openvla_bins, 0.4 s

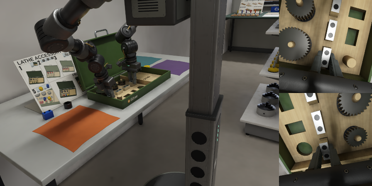R -41 -69 1337, 7 90 42, -81 -19 56, 19. L -155 14 1198, 25 75 61, 80 19 -56, 19. Base. Camera 530, -7 -91 -41

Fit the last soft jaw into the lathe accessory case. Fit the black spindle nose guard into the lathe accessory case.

128 130 128 128 128 128 31 128 128 128 128 128 128 31 128 128 128
